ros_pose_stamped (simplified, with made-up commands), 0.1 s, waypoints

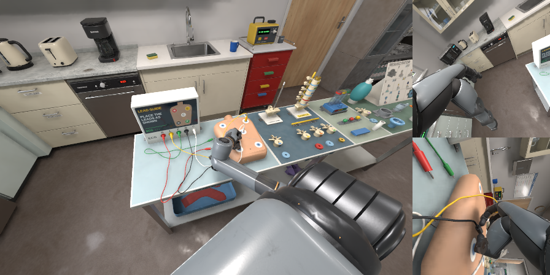R 423 -478 79, -23 -67 -71, 85 -49 19, 9, tips 17 28 108, 25 64 109, 6 44 75, -13 40 67. L 521 294 598, 0 0 -100, -100 0 0, 96, tips 17 13 122, 29 -106 123, 6 -107 125, -18 -107 121. Base. Head -36 47. Camera 114 -47 662, 55 -40 -74, -59 -81 0
right_pose: {position: {x: 0.4228, y: -0.4785, z: 0.0791}, orientation: {x: 0.819, y: 0.430, z: -0.276, w: 0.262}}
right_gripper: {position: 0.0087}
right_thumb: {thumb_x: 0.0172, thumb_y: 0.0284, thumb_z: 0.1079}
right_index: {index_x: 0.0255, index_y: 0.0637, index_z: 0.1091}
right_middle: {middle_x: 0.0056, middle_y: 0.0435, middle_z: 0.0746}
right_ring: {ring_x: -0.0131, ring_y: 0.0400, ring_z: 0.0666}
left_pose: {position: {x: 0.5213, y: 0.2944, z: 0.5981}, orientation: {x: 0.707, y: -0.707, z: 0.000, w: 0.000}}
left_gripper: {position: 0.0960}
left_thumb: {thumb_x: 0.0169, thumb_y: 0.0127, thumb_z: 0.1219}
left_index: {index_x: 0.0291, index_y: -0.1060, index_z: 0.1235}
left_middle: {middle_x: 0.0056, middle_y: -0.1069, middle_z: 0.1246}
left_ring: {ring_x: -0.0180, ring_y: -0.1070, ring_z: 0.1210}
base: {forward: 0.0000, left: 0.0000, turn_left: 0.000}
head: {pan: -0.625, tilt: 0.828}

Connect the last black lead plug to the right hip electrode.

right_pose: {position: {x: 0.4242, y: -0.4719, z: 0.0790}, orientation: {x: 0.820, y: 0.426, z: -0.271, w: 0.270}}
right_gripper: {position: 0.0097}
right_thumb: {thumb_x: 0.0175, thumb_y: 0.0285, thumb_z: 0.1083}
right_index: {index_x: 0.0257, index_y: 0.0638, index_z: 0.1092}
right_middle: {middle_x: 0.0056, middle_y: 0.0436, middle_z: 0.0748}
right_ring: {ring_x: -0.0132, ring_y: 0.0399, ring_z: 0.0666}
left_pose: {position: {x: 0.5211, y: 0.2948, z: 0.5981}, orientation: {x: 0.707, y: -0.707, z: 0.000, w: 0.000}}
head: {pan: -0.613, tilt: 0.825}
